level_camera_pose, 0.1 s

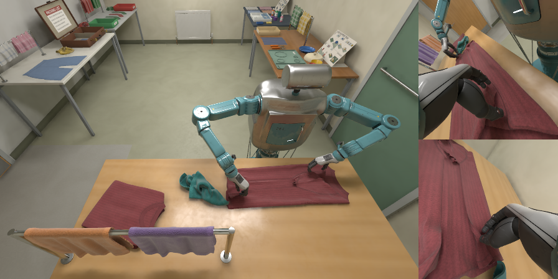R 163 941 520, 0 100 0, 77 0 -64, 6, tips 15 36 124, 21 57 125, 4 57 126. L 637 947 667, 1 100 0, 100 -1 4, 66, tips 15 -6 124, 21 -87 126, 4 -87 125. Base. Camera 1793, 0 72 70, 100 1 0
R541735380500600500577500436006t500500500i500500500m500500500 L659737417501600500600499504066t500500500i500500500m500500500 B500500500

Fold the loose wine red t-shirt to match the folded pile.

Rm500501499 Li500501500m500501500 B485549498
